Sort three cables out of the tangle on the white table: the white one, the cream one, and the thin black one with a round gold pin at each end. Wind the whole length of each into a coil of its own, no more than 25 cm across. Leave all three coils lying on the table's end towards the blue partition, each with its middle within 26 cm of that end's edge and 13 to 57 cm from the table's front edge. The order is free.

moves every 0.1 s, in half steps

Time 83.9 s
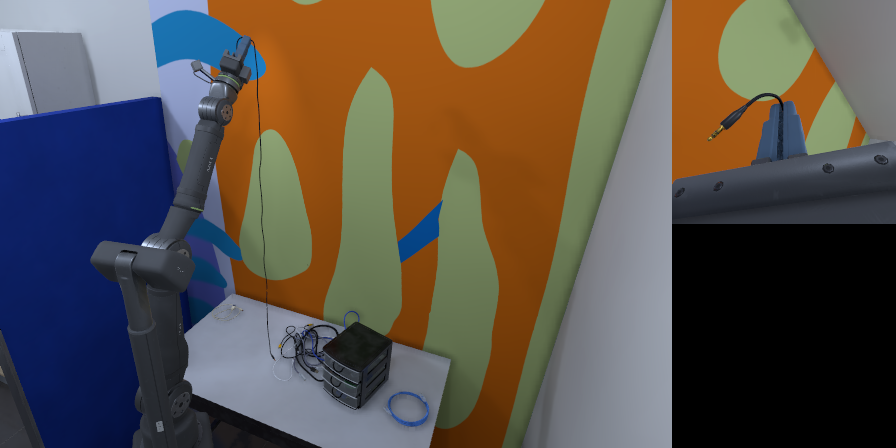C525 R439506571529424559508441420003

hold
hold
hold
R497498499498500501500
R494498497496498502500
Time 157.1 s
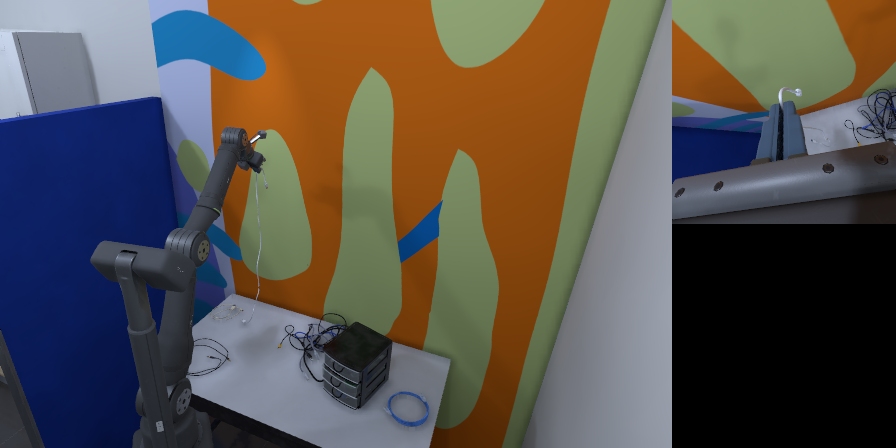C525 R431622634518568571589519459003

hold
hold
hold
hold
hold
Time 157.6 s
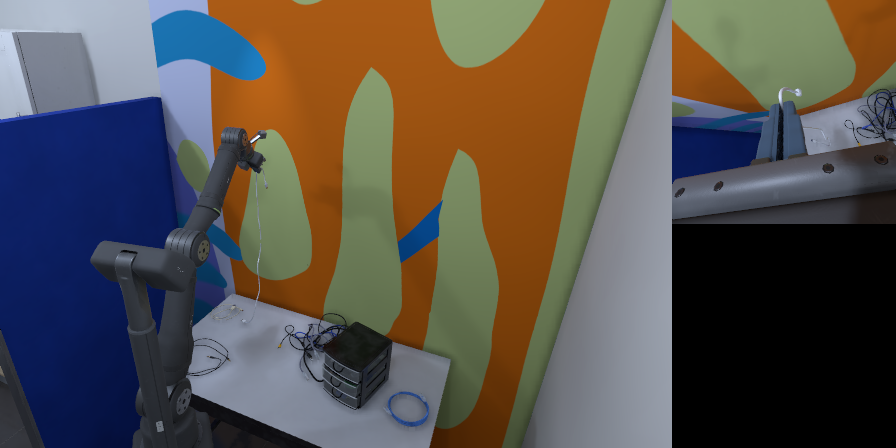C525 R431622634518568571589519459003

hold
hold
hold
hold
hold
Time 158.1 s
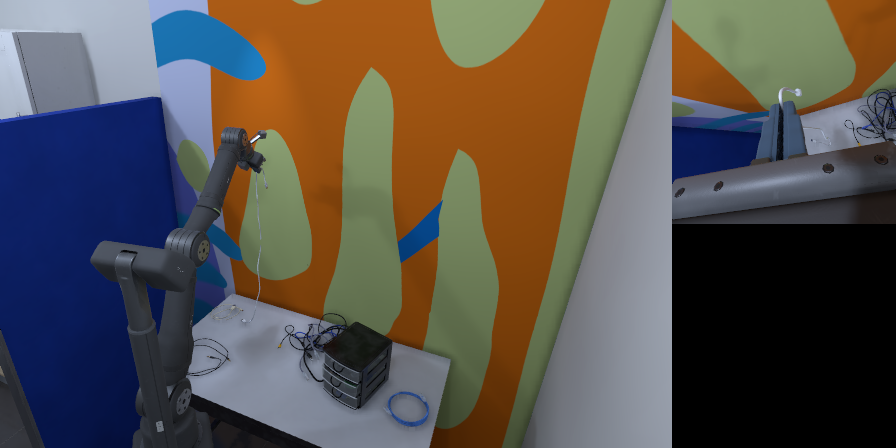C525 R431622634518568571589519459003

hold
hold
hold
hold
R509506500497502499500
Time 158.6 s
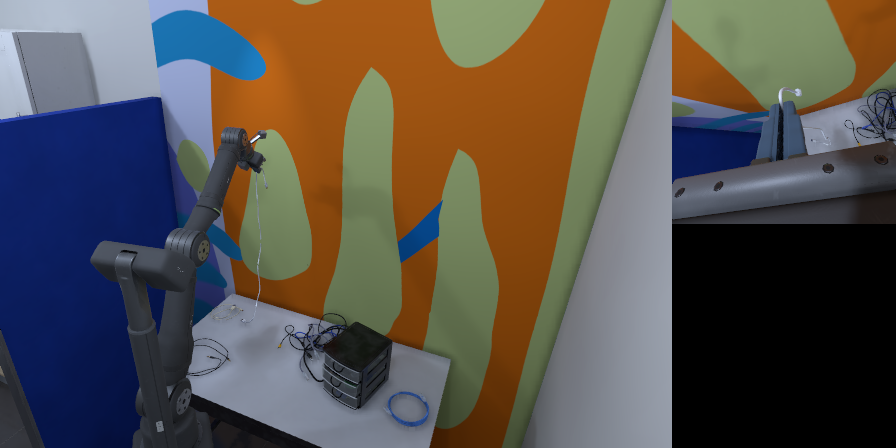C525 R431622634518568571589519459003

R521512501496502500500
R532518501496504502500
R537520501496506502500
R544526498492508502500
R547532491488508502500
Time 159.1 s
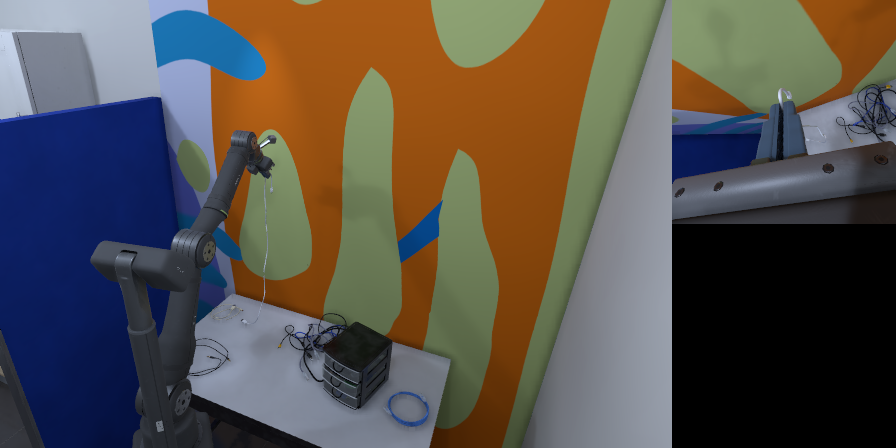C525 R440627634520572567587518454003

R546540476482508505500
R540546464477508508500
R525548449472508510500
R508550442465506511500
R493548438462502513500
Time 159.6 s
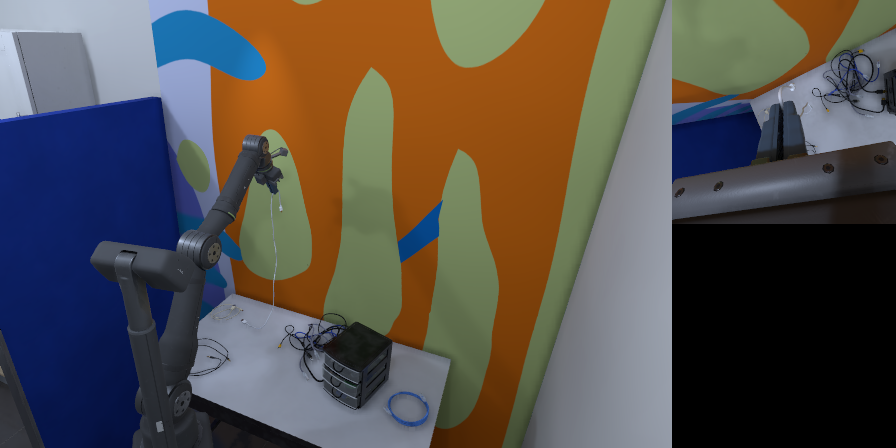C525 R448639623518586547582513444003

R482550439460500514500
R472546442464500514500
R463546447470498511500
R456544451473496509500
R452538460479494507500
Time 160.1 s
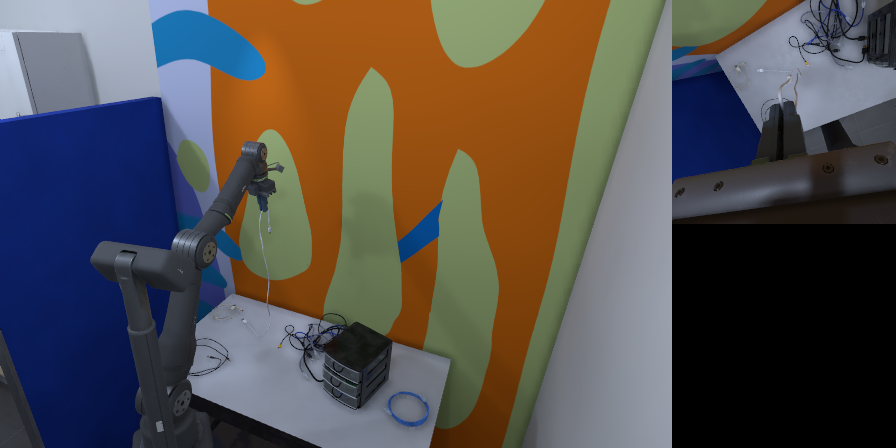C525 R439653607507598517582505443003

R452536469483492507500
R452532473487492505500
R461528482488494504500
R465524489490494503500
R473518491493494504500
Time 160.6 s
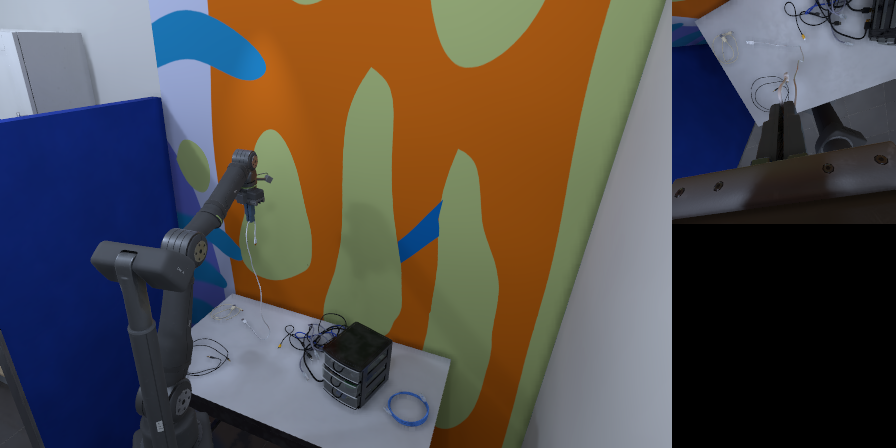C525 R427661602502600506585501448003

R477512494495496503500
R487508498
hold
hold
hold
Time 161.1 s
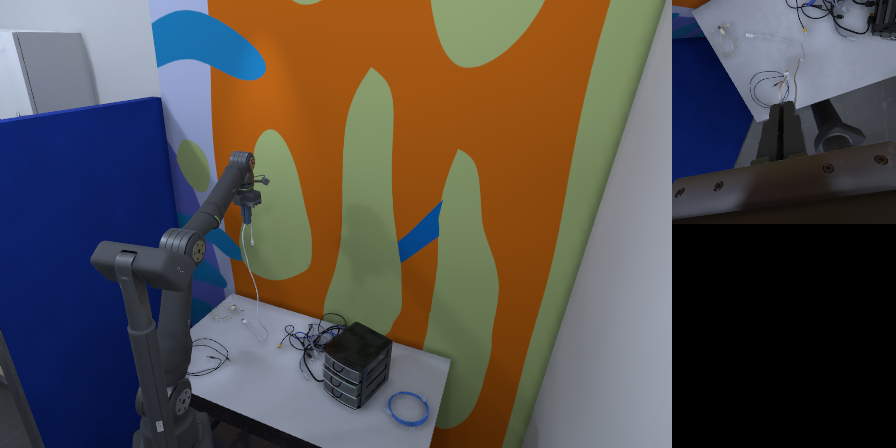C525 R425662601501600505586501449003

hold
hold
hold
hold
hold
R513496502504502498500
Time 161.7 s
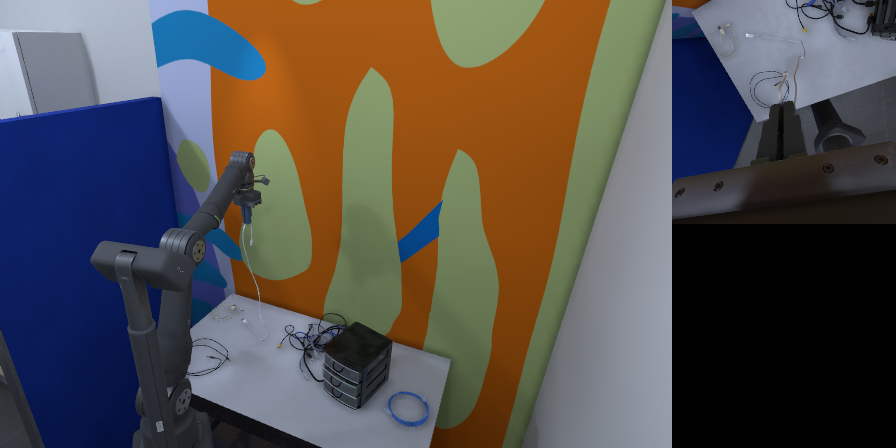C525 R425662601501600505586501449003

R527492509506504499500
R538488512508506498500
R546488515510508497500
R556486516512508496500
R563482521513510495500
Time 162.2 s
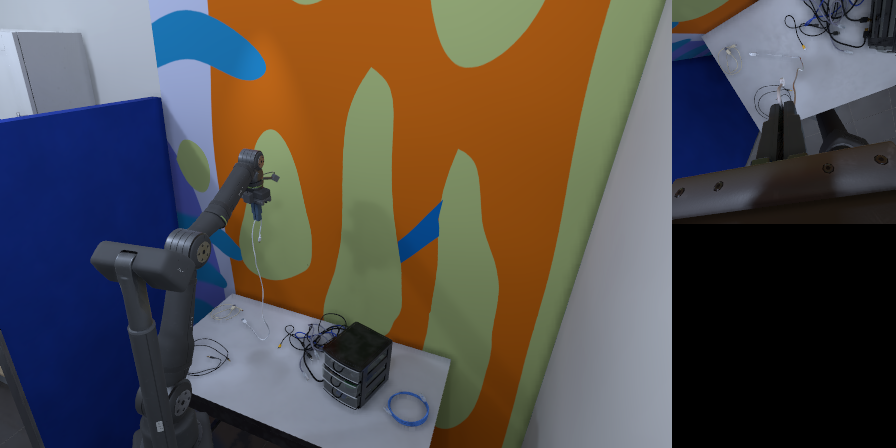C525 R436659604504599512583504444003

R565476529519510493500
R562472538524510490500
R548464549528506488500
R533458559529502487500
R522454565530500489500
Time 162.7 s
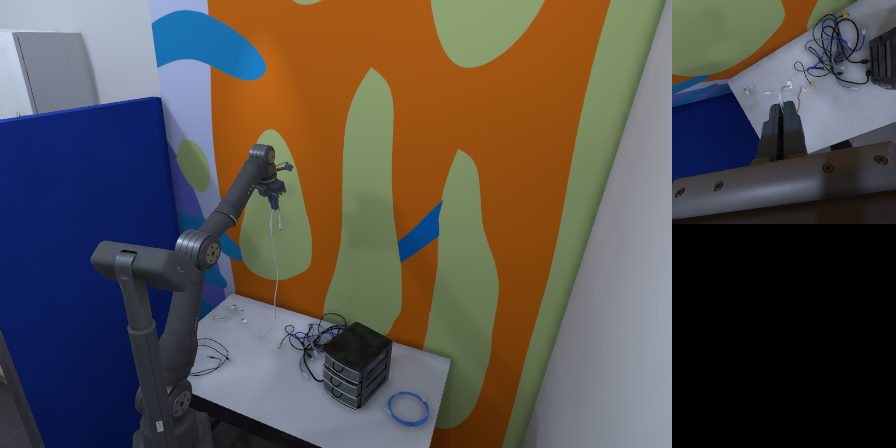C525 R449652614513594530580508440003

R512450566530498489500
R496448561530496489500
R479446551530494489500
R469448536524492490500
R465456527520492492500
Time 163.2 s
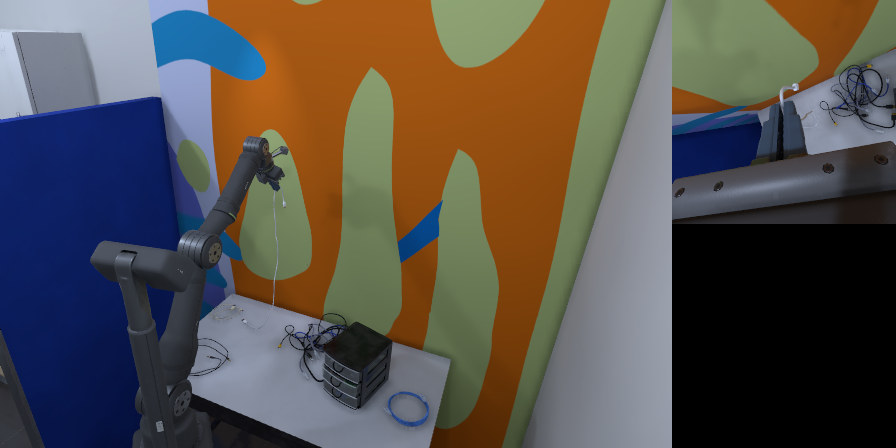C525 R448637630521580556583515447003

R466464522518494495500
R471468517514494497500
R481476515510496497500
R485482510507498496500
R491492505504498498500
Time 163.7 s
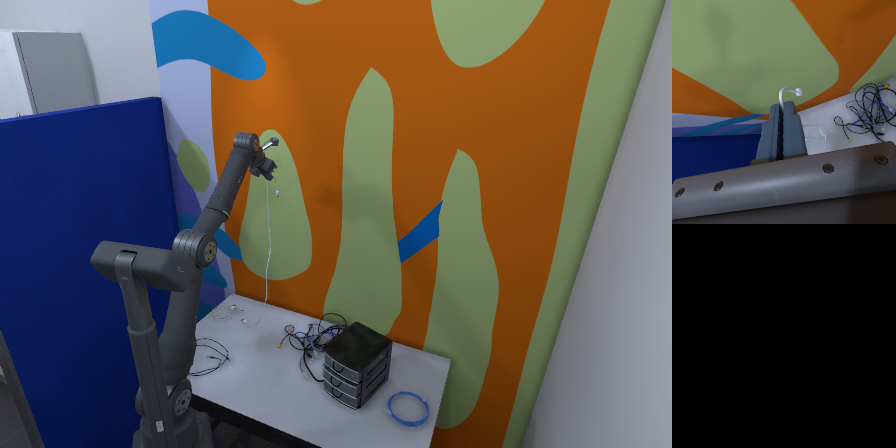C525 R442629634521572566586518453003

hold
hold
hold
hold
hold
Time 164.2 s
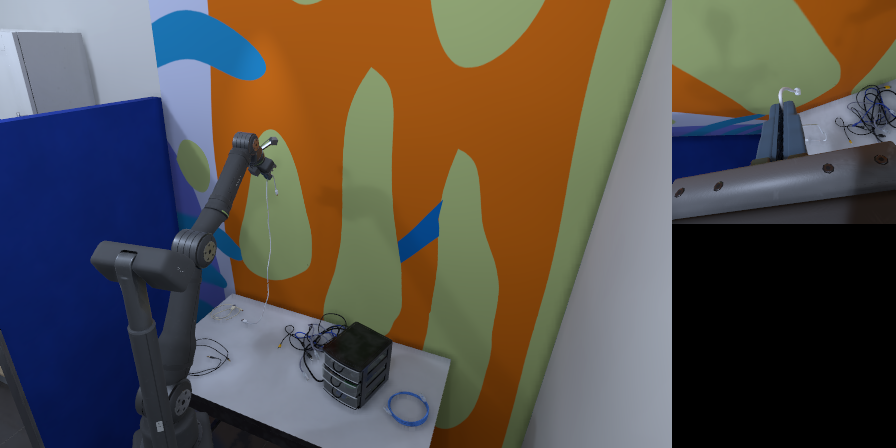C525 R441629635521572566587518453003

hold
hold
hold
hold
hold
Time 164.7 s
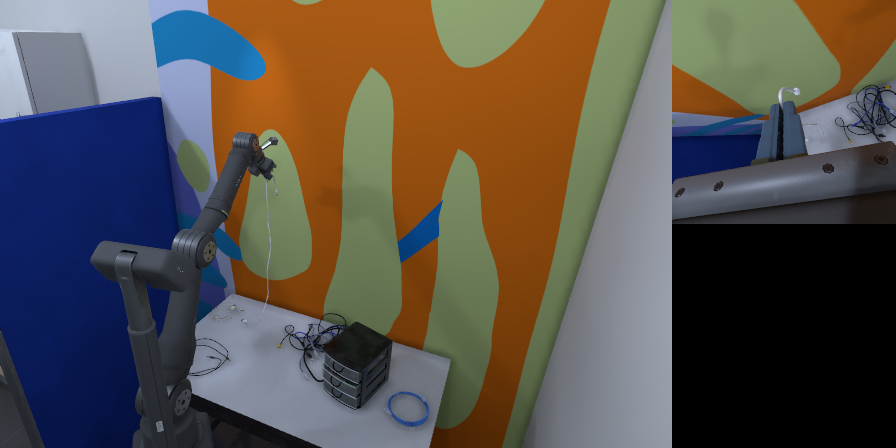C525 R441629635521572566587518453003

R499500498
R492506488495500503500
R483512475491500505500
R474516464487498505500
R467516454485498506500
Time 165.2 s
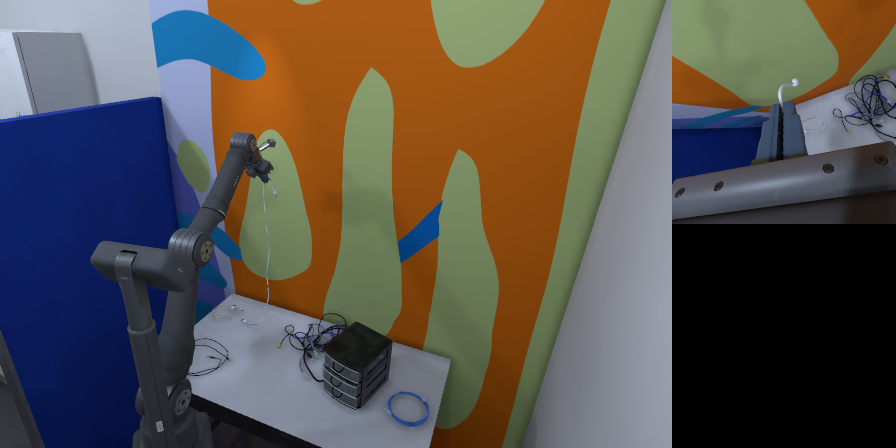C525 R439631631519575563586518453003

R459522447482496505500
R450522438482496505500
R443524437479494507500
R441526438477494508500
R436532441474492507500
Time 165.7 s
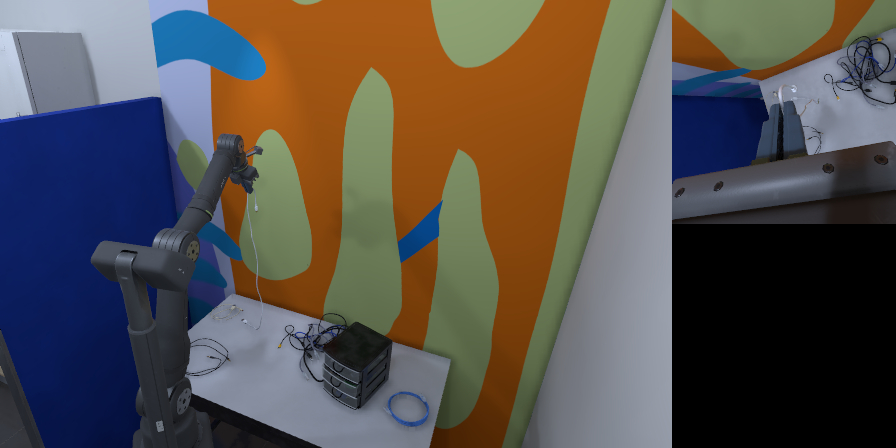C525 R426637616513586550587514454003

R432532447472492508500
R428538456468490508500
R426538466467490506500
R424542479469488505500
R423544490471488506500
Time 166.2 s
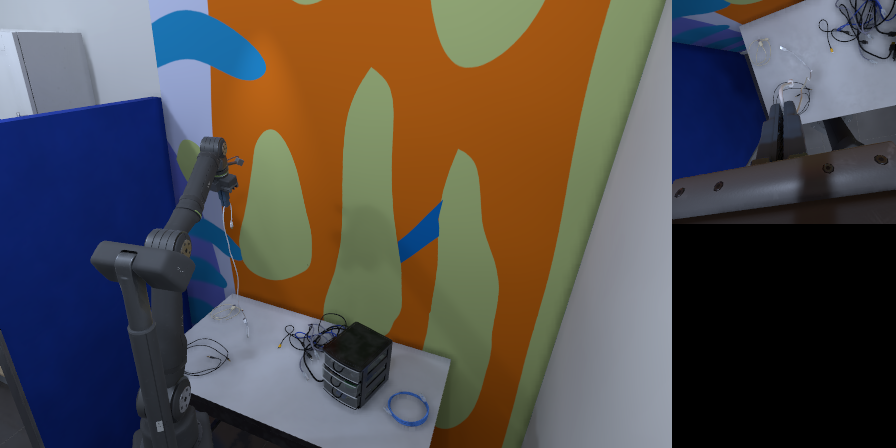C525 R404648604503597523591507459003

R426542505477488503500
R425542516483488502500
R431544527489490501500
R435544536494492501500
R441542547494494501500
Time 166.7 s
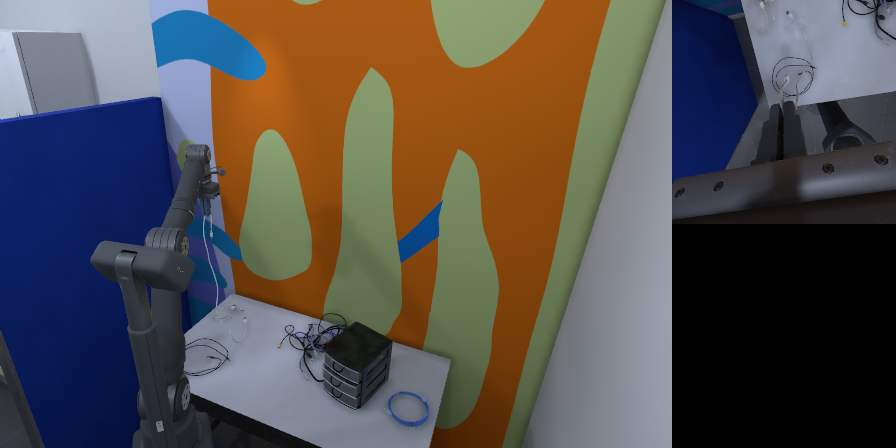C525 R385659609500600509594503467003

R449544554
R460546561498502501500
R466544565501506502500
R479546572501510502500
R490544573504516503500
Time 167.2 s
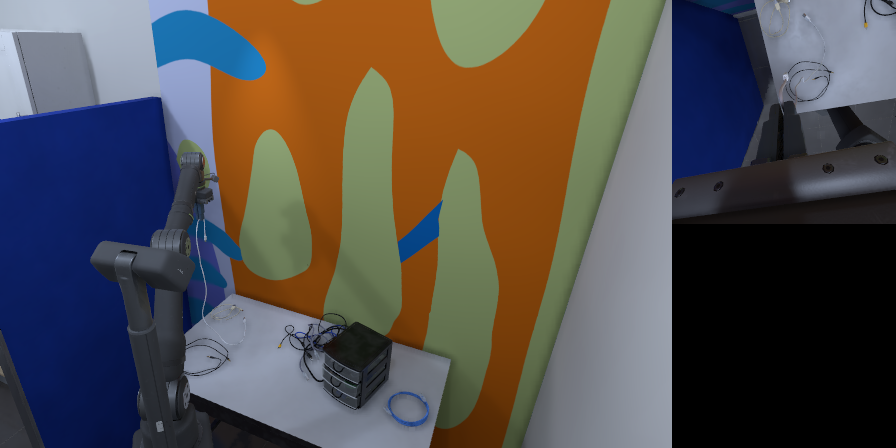C525 R375671626500600507593503464003

R502546573506520503500
R513544572508524503500
R524542569511526503500
R531540560511526503500
R533532546511522503500
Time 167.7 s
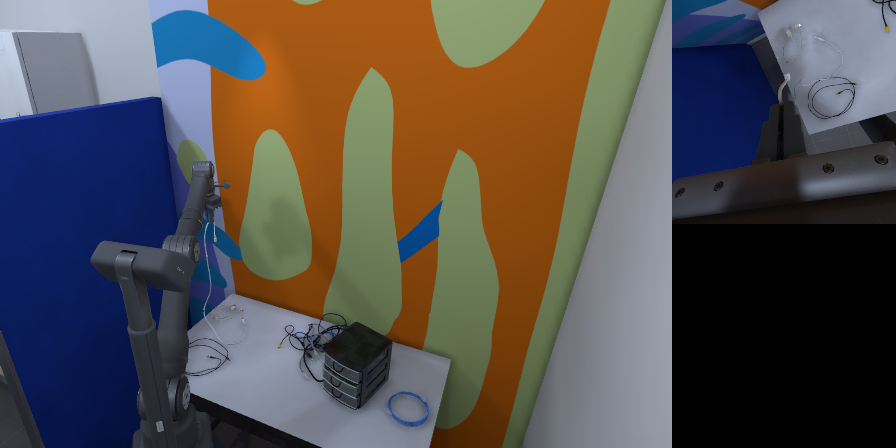C525 R379683644499599515583509445003

R531530538508520503500
R529520526505516502500
R521516518503512501500
R512508510503506501500
hold
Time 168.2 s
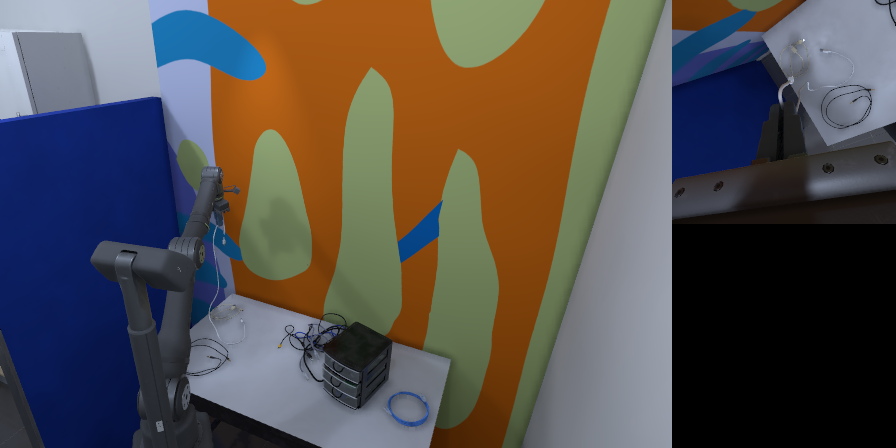C525 R385688651500598519575513435003

hold
hold
hold
hold
hold
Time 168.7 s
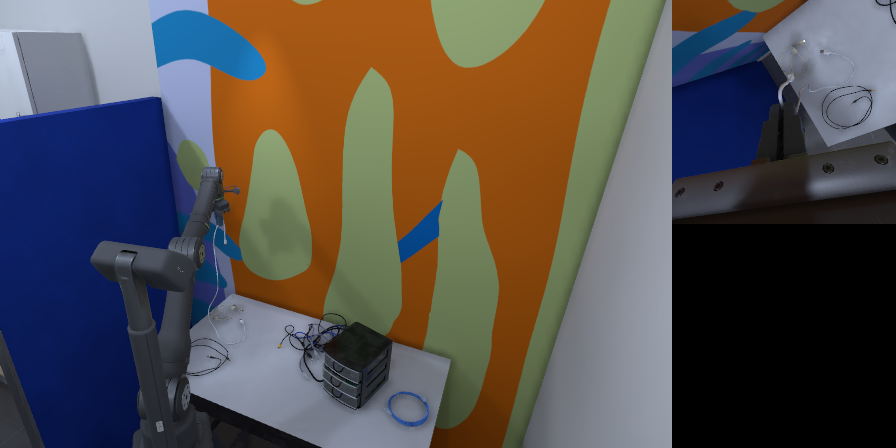C525 R386689651499598520575513435003

hold
hold
hold
hold
hold
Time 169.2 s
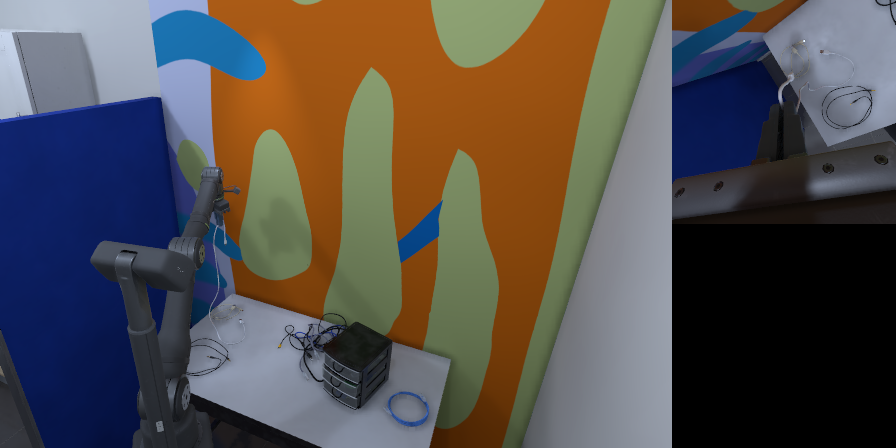C525 R386689651499598519575513435003

hold
hold
hold
hold
hold
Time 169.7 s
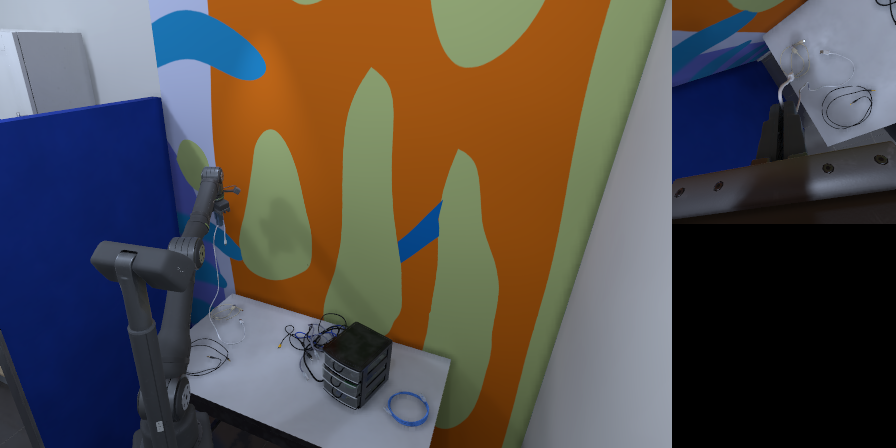C525 R386689651499598519575513435003

hold
hold
hold
hold
hold
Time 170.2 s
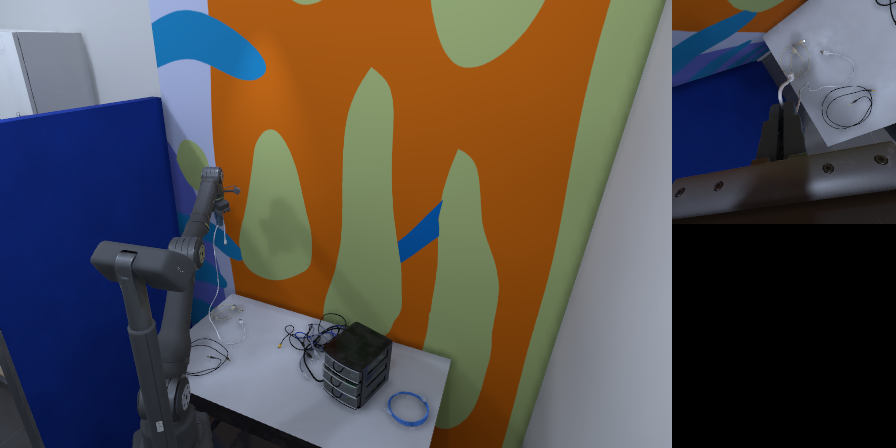C525 R386689651499598519575513435003

hold
hold
hold
hold
R512504498498514501500
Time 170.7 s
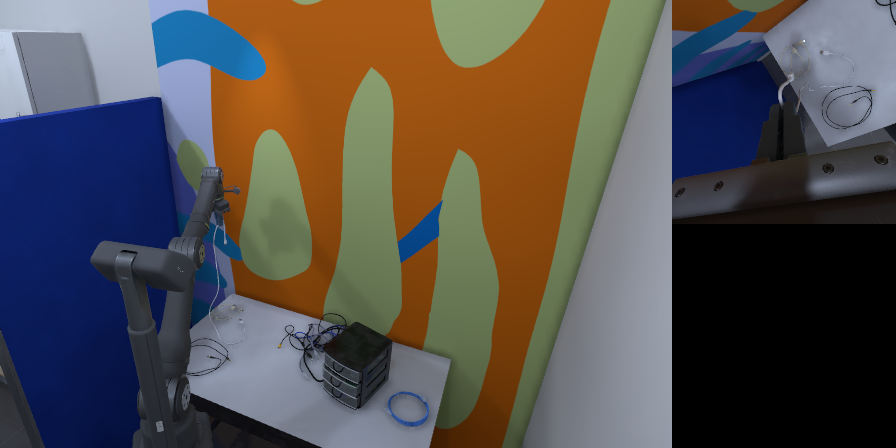C525 R386689651499598519575513435003

R529508494496530505500
R542510494494540505500
R550512492492548506500
R557520488490558507500
R564526485488566508500
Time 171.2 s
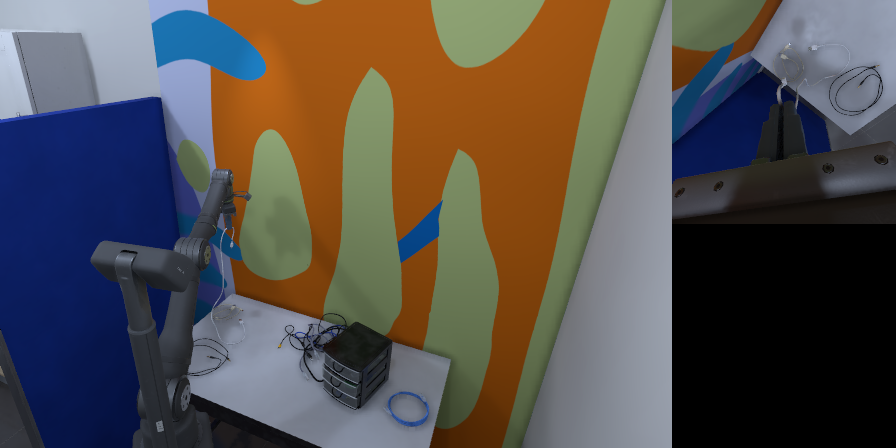C525 R397692649501599513543512411003

R565532482485570506500
R561538479484568504500
R560542476486568503500
R556544473490568503500
R551544469495568503500
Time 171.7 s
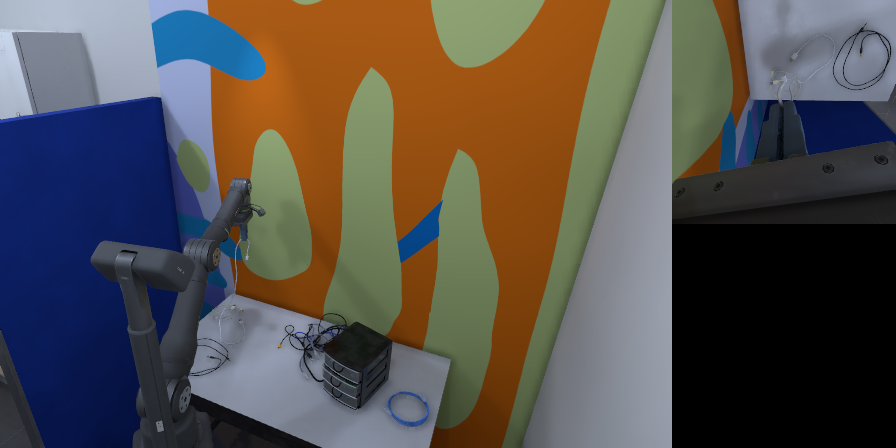C525 R412701643501600501486501401003

R548546466498568501500
R542548464500566500500
R539550462500564500500
R535552459500562500500
R530554458499560498500
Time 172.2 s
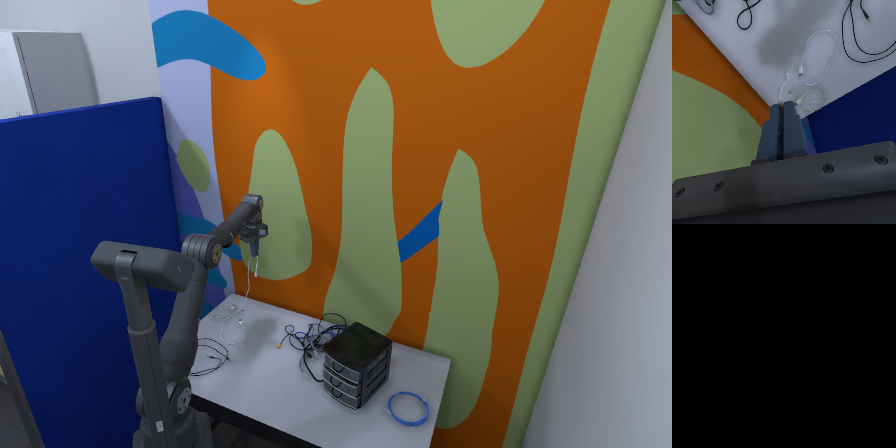C525 R425716632499600500427500432003

R522552455499556498500
R517548455500552500500
R513544460500546500500
R508536467500536500500
R506530472500528500500
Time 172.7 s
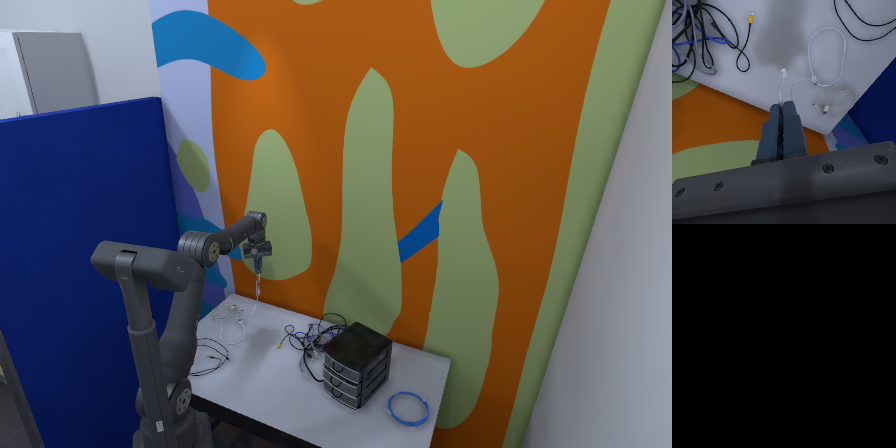C525 R429729621500600500404500472003

R505522479500522500500
R502512490500512500500
R500502496
hold
R500500500
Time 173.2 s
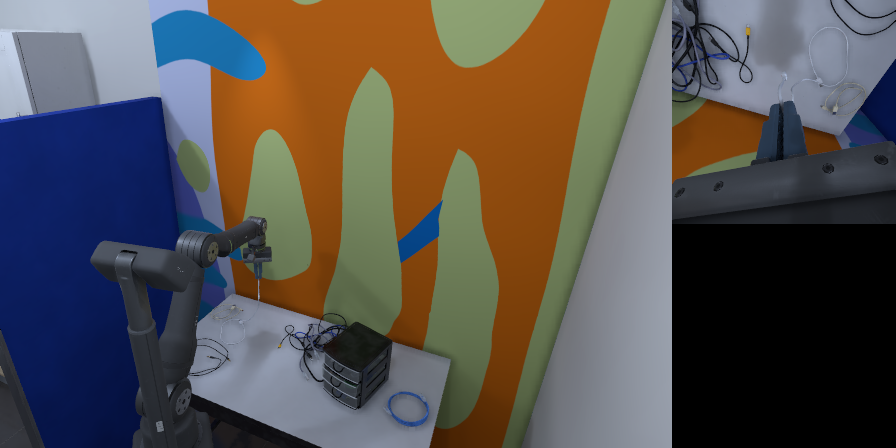C525 R430732618500600500402500482003

hold
hold
R501510493500514500500
R500522487500530500500
R499530480500542500500
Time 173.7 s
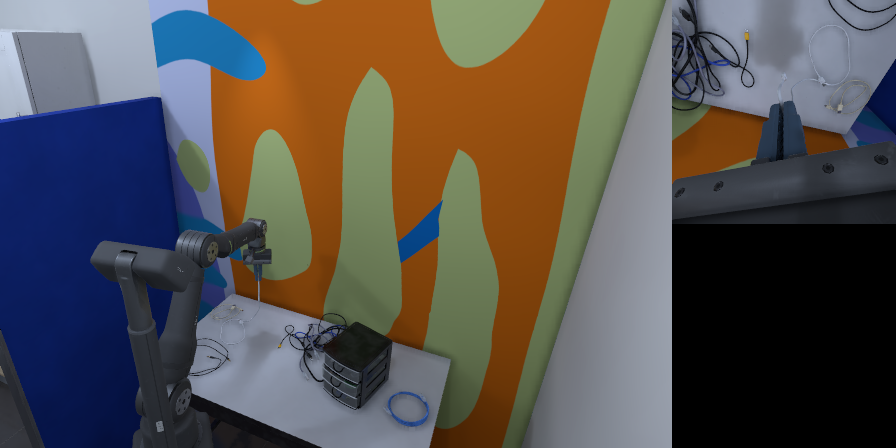C525 R430734617500600500400500492003

R498538474500552500500
R498546470500560500500
R492550468500568500500
R483552468500576500500
R474550468500578500500
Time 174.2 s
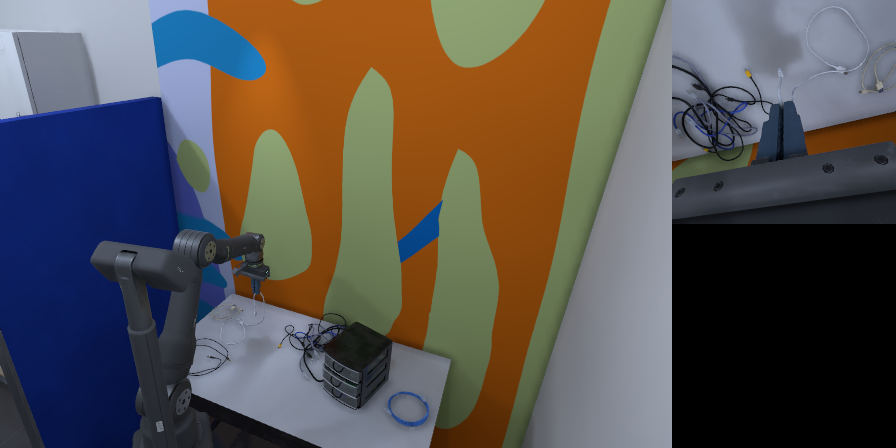C525 R428746609500600500413500549003

R469550471500578500500
R465548475500576500500
R460548484500578500500
R461546493500576500500
R458546502501574502500
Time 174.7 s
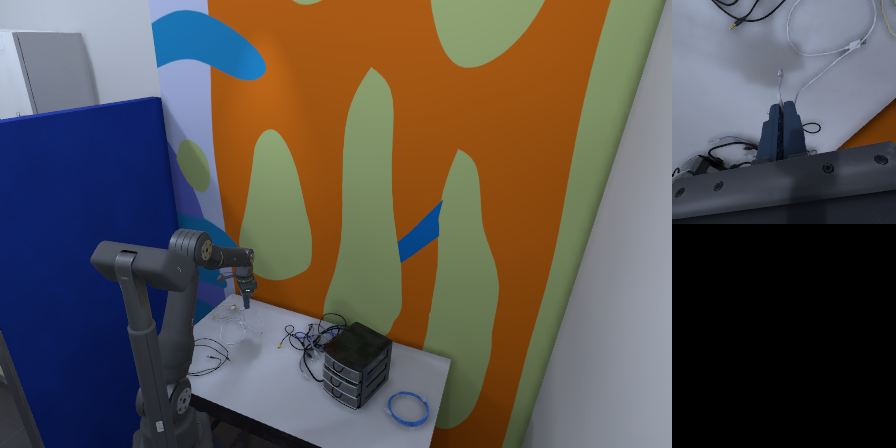C525 R418760604501600500468500595003

R457542509501568502500
R462536513500560500500
R468530512500550500500
R474524511500542500500
R481518507500530500500
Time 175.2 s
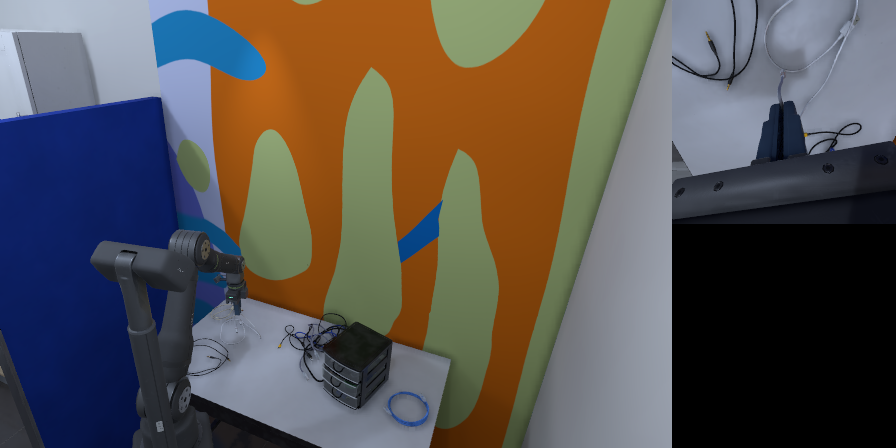C525 R408769607500600500520500598003

R490510503500516500500
hold
hold
hold
hold
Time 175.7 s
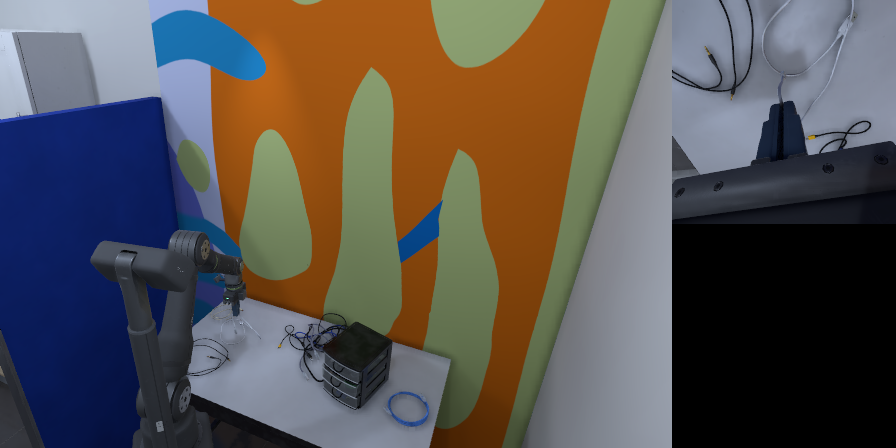C525 R407770607500600500527500596003

hold
R498504513500514500500
R493510526500528500500
R491516534500538500500
R492518540501544502500
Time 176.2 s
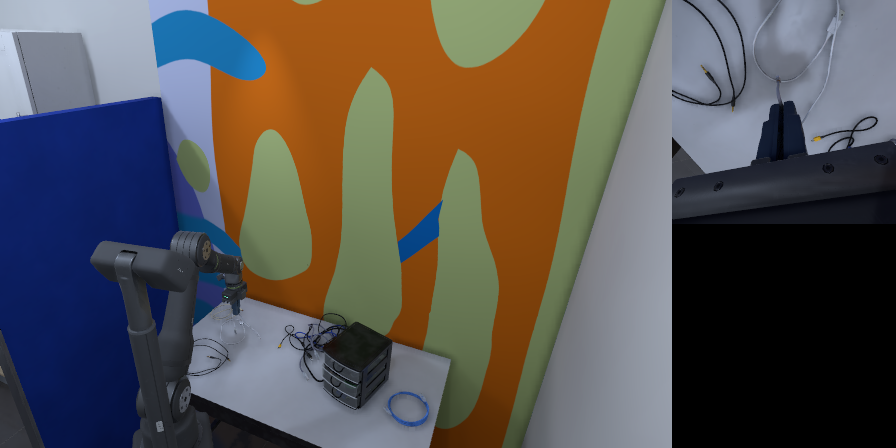C525 R406772612500600500543500590003

R493520542501546502500
R492522540500546500500
R491528534502548499500
R489534526502550499500
R486536512500542500500
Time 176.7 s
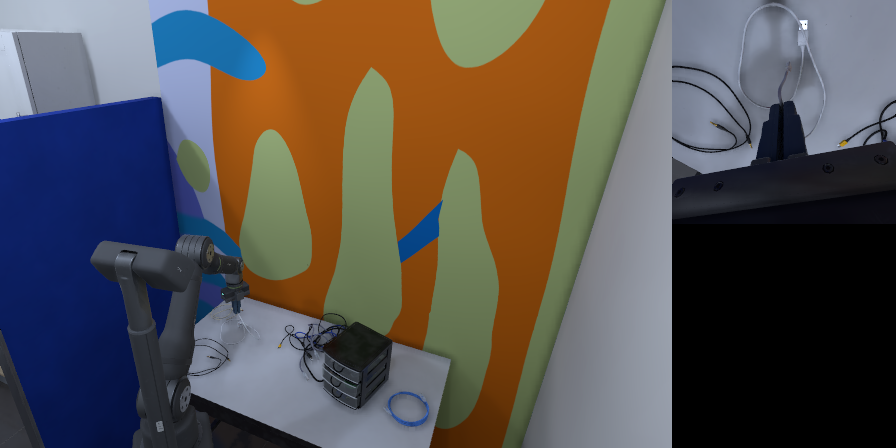C525 R404779622500600500579500562003

R481540498500534500500
R478540489500530500500
R478540484500526500500
R477538482500524500500
R477538485500522500500
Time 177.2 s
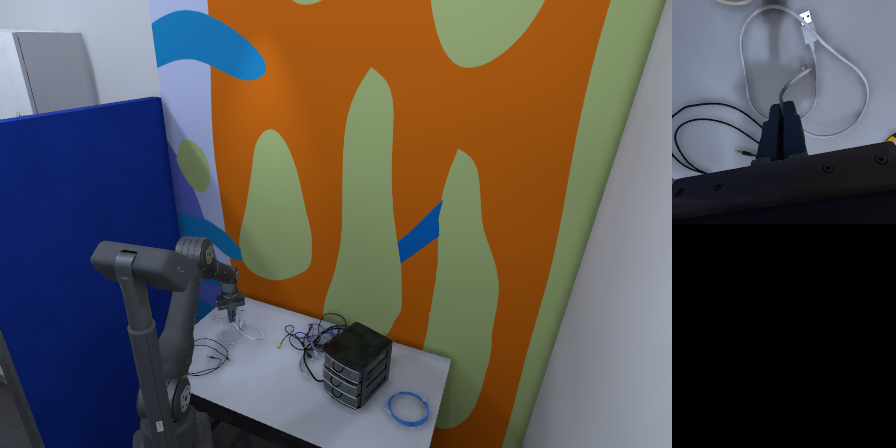C525 R398790619500600500593500538003

R477540485500518500500
R478540484500516500500
R480538488500514500500
R482536491500510500500
R487532493500508500500
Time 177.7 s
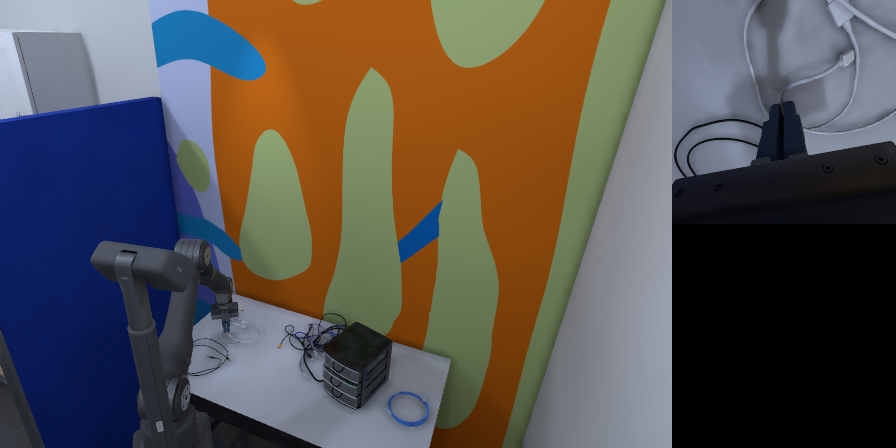C525 R392800616500600500597500524003

R495524496
R499514498
hold
hold
hold
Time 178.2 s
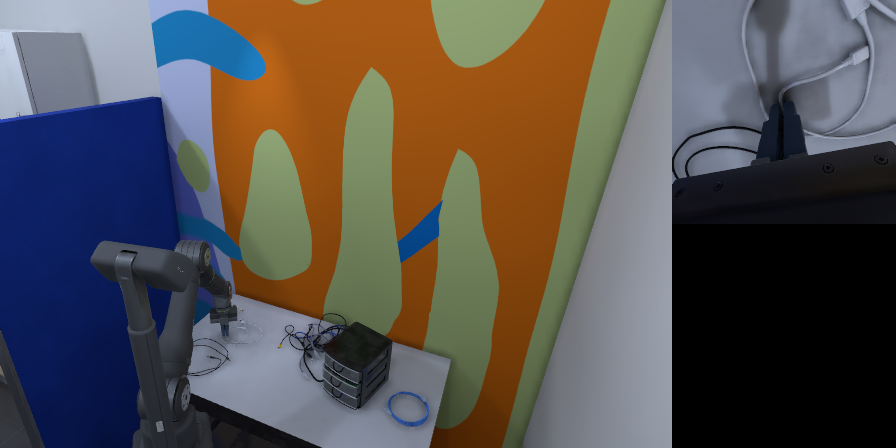C525 R391804615500600500597500522003

hold
hold
hold
R500500500500500500513
hold
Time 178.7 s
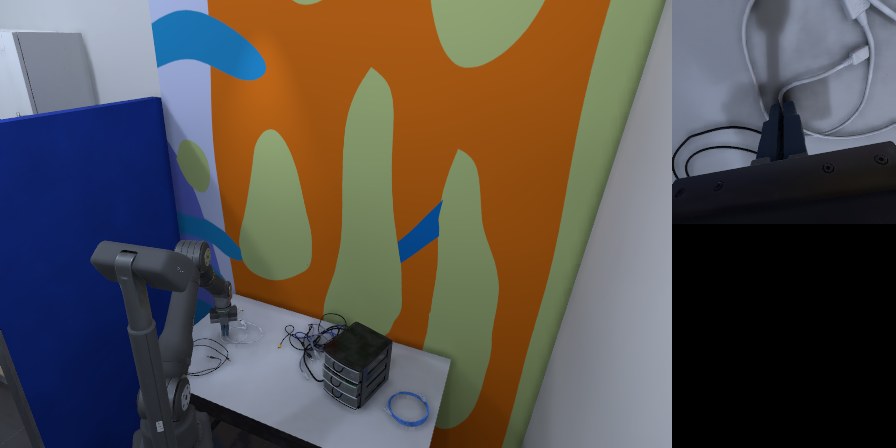C525 R391804615500600500597500522003

hold
hold
hold
hold
hold
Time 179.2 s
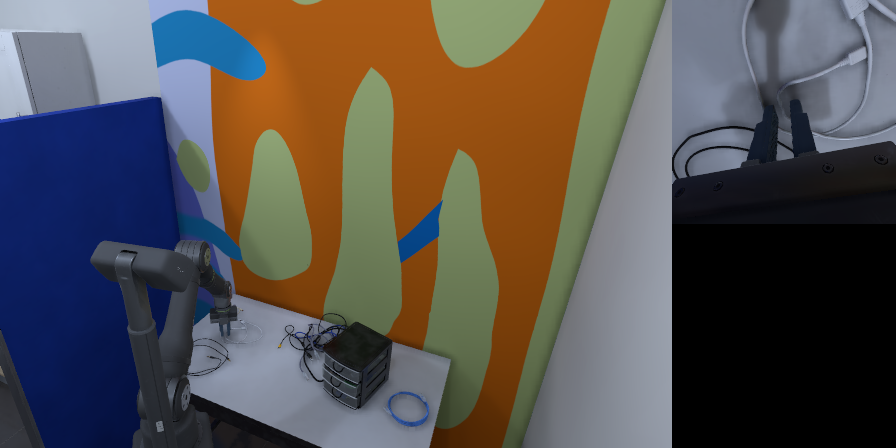C525 R391804615500600500597500522016

R500476500500500500534
R500450500
R500422500
R502402495
R504390478500502500500
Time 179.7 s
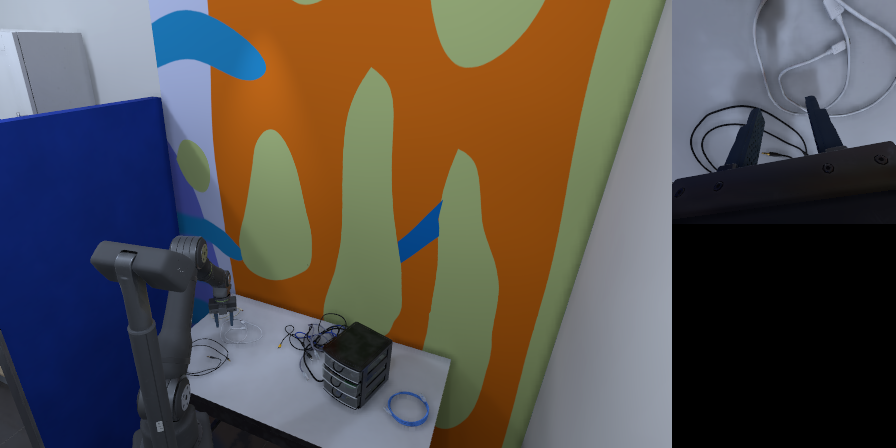C525 R392788615500600500597500522050

R509390457
R513396434498504501500
R517408419498506501500
R517412412500506500500
R518412409500506500500
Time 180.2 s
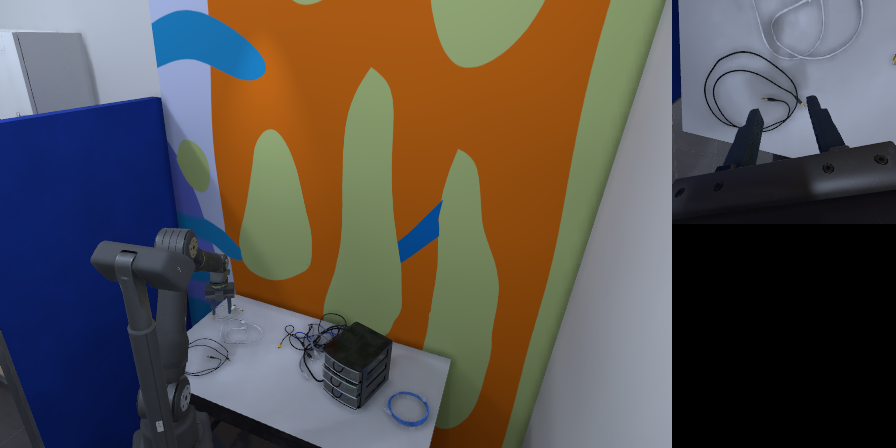C525 R395763599500600501598500519050

R520414408497506499500
R520412408497506499500
R519418416
R517426424498504501500
R512442440498504501500
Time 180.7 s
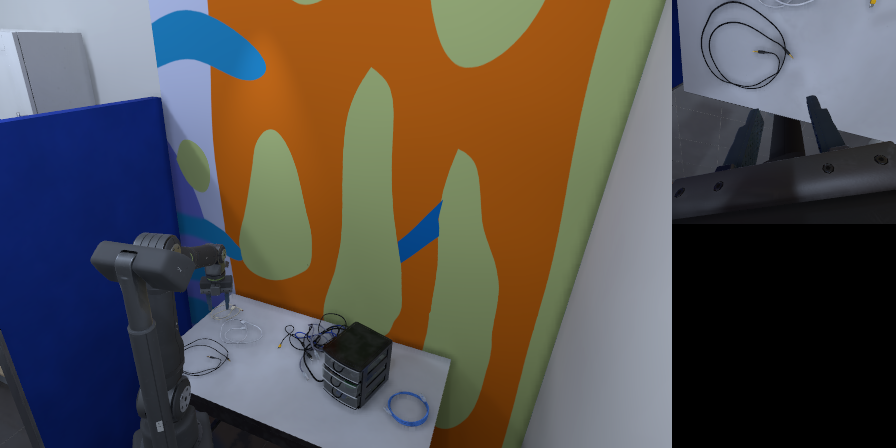C525 R400738574500600501599500514050

R509460457
R506480477499502498500
hold
hold
hold
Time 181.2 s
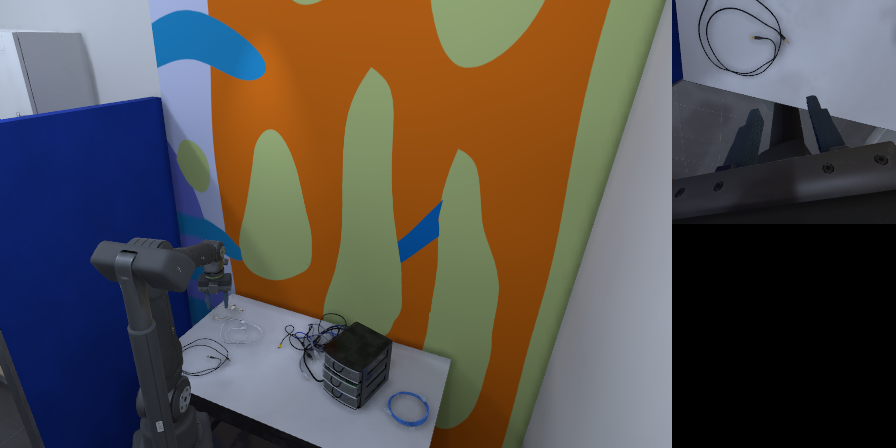C525 R401732568500600500599500512050

hold
R500498500
hold
R500500500
hold
hold
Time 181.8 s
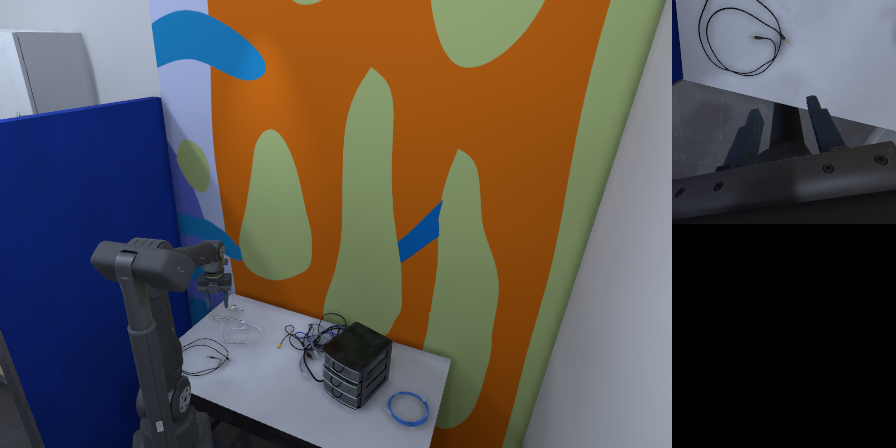C525 R401732568500600500599500512050

hold
hold
hold
hold
hold
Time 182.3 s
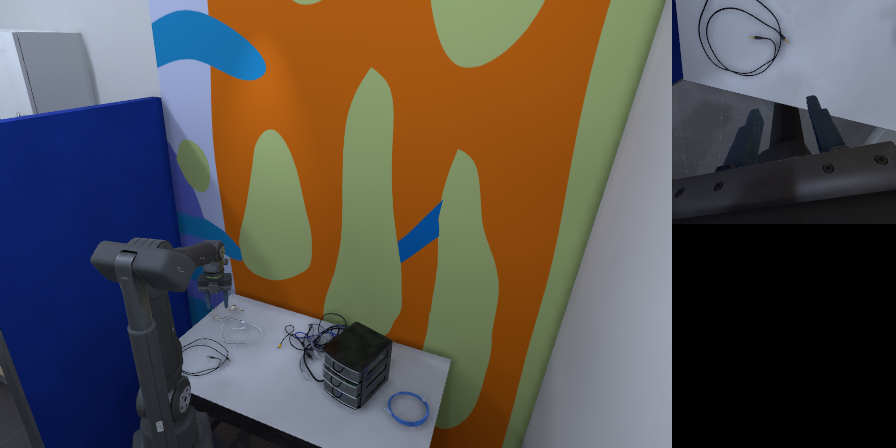C525 R401732568500600500599500512050

done
